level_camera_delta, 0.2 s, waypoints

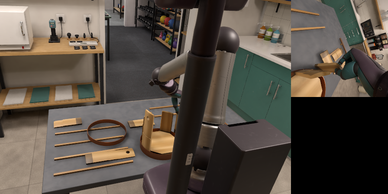R 215 584 954, 21 94 -27, 79 0 62, 1, tips 15 35 124, 16 58 126, 7 44 66, -10 41 59, -21 40 53. Base. Camera 729, 3 47 88, 100 -7 0

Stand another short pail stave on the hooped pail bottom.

R499481524501480500499t501507498i501493498m500500500r500500500l500500500 B500500500
